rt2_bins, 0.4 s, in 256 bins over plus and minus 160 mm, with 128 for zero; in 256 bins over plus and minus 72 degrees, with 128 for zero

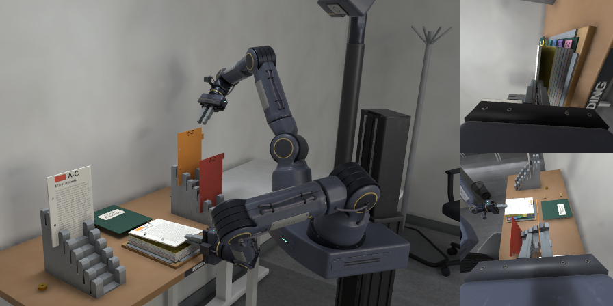R 282 -564 377, 55 44 -71, 62 -79 -1, 14. L 419 -158 68, 63 -77 -6, -4 5 -100, 3. Base. Camera 718 1175 746, -29 -92 -27, -95 29 4

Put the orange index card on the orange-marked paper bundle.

0 130 127 104 128 127 128 222 128 128 125 128 128 128 255 128 128 128
